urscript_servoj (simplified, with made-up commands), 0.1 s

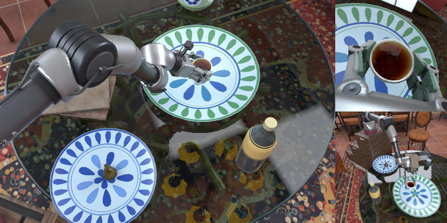R joints 20 80 72 -134 25 -26, 1044 -400 141, 53 -53 -67, -70 -71 0, 71. Camera 327 -534 1104, 46 17 -87, 34 -94 -1
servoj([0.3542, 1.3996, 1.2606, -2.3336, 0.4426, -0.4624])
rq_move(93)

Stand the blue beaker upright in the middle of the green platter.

servoj([0.3404, 1.4509, 1.1740, -2.2924, 0.4135, -0.5193])
rq_move(111)
